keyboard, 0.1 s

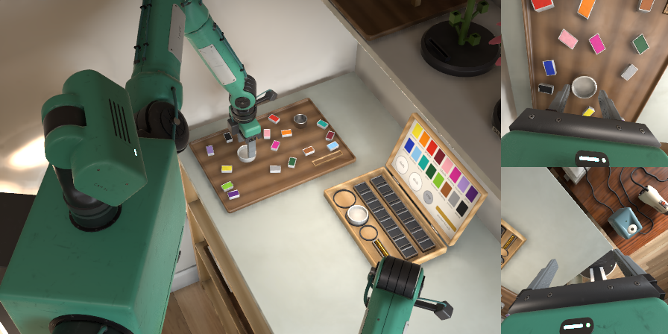R 217 1272 621, 0 100 0, -12 0 -99, 110. L -67 1461 1291, 0 100 -1, 43 -1 -90, 57. Camera 1509, -3 77 64, 100 4 0

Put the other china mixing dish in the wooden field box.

L> a1 f3
